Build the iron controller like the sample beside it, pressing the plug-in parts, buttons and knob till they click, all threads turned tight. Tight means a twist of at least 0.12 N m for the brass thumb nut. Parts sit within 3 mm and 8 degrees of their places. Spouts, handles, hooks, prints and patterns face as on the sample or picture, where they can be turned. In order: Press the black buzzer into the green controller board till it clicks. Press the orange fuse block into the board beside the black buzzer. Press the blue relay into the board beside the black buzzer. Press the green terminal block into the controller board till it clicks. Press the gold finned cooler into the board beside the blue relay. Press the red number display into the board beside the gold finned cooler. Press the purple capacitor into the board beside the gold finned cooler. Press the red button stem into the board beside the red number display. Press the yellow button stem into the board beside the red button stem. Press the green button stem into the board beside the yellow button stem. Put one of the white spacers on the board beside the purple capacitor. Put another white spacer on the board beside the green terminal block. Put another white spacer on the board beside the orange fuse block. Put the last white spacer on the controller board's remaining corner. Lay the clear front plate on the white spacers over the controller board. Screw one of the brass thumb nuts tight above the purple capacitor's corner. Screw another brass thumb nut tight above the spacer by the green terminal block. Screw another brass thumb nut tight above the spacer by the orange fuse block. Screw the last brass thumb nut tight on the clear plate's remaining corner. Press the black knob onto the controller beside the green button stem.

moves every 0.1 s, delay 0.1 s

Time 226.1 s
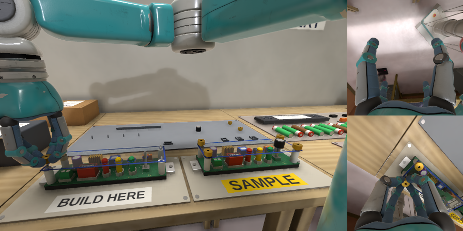C517 R445535302500600500600500504010t500489622i512500622m500513622r489500622e509477334 L389477194500600499569501572126t500573623i573500623m500427623r427500623e397449127 E454517

R500498499
R500499498i479499487r521499487
R500500498
R500502499
R500502500
R501502500
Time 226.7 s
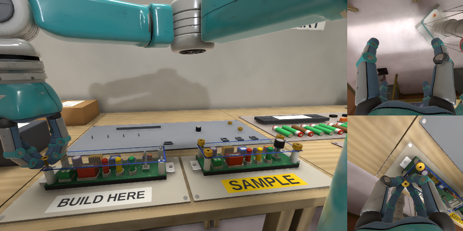C517 R444536301500600500600500504010t500489622i512500622m500513622r489500622e509478334 L389477194500600499569501572126t500573623i573500623m500427623r427500623e397449127 E454517

R501501500
R500500500
R500499500
hold
